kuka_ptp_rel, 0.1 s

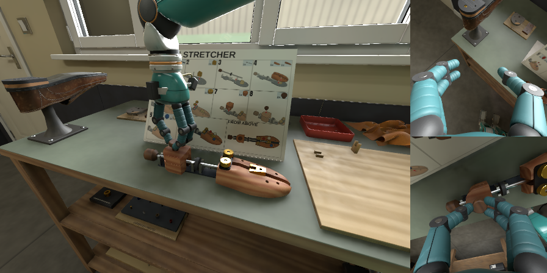R joints 104 24 -92 66 -80 74 14, 527 22 77, -2 0 -100, -67 -75 1, 17, tips 0 -17 145, 12 17 147, -12 17 147. L joints 60 87 -31 126 -117 84 -21, 506 349 259, 60 16 -79, 26 -97 0, 69, tips 0 44 145, 12 -43 147, -12 -43 147. Torso joints 459. Base. Head -7 28. Camera 197 -11 254, 88 -11 -46, -12 -99 0

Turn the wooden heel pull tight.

R: PTP_REL {A1 0.25, A2 -0.10, A3 -0.46, A4 -0.15, A5 0.38, A6 -0.21, A7 11.39}
R: GRIP(2.2)
L: GRIP(69.7)
